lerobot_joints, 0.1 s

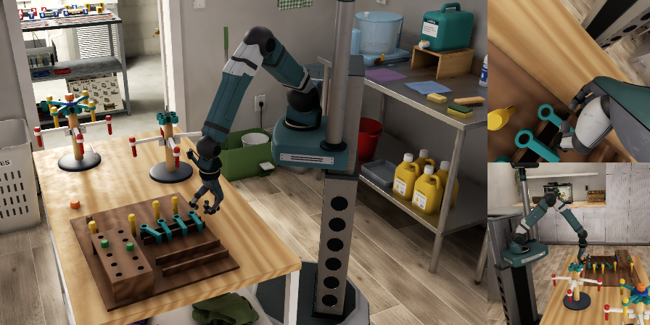R joints -57 39 108 33 -159, 348 403 60, 48 36 -80, -64 -48 -60, 14, tips 17 26 106, 17 68 108, 6 43 74. Torso joints 668. Base. Camera -40 1785 978, 15 -88 -46, -98 -17 0
{"j1.pos": -57.4, "j2.pos": 39.1, "j3.pos": 107.8, "j4.pos": 33.1, "j5.pos": -159.1, "grip.pos": 15, "thumb_x.pos": 16.8, "thumb_y.pos": 26.1, "thumb_z.pos": 106.0, "index_x.pos": 17.1, "index_y.pos": 67.6, "index_z.pos": 108.0, "middle_x.pos": 6.4, "middle_y.pos": 43.2, "middle_z.pos": 74.1, "t1.pos": 667.9, "forward.pos": 0.0, "left.pos": 0.0, "turn_left.pos": 0.0}

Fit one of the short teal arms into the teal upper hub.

{"j1.pos": -57.5, "j2.pos": 39.7, "j3.pos": 107.3, "j4.pos": 33.0, "j5.pos": -160.7, "grip.pos": 15, "thumb_x.pos": 16.6, "thumb_y.pos": 25.6, "thumb_z.pos": 106.2, "index_x.pos": 16.5, "index_y.pos": 67.8, "index_z.pos": 107.2, "middle_x.pos": 6.4, "middle_y.pos": 43.3, "middle_z.pos": 73.6, "t1.pos": 668.0, "forward.pos": 0.0, "left.pos": 0.0, "turn_left.pos": 0.0}
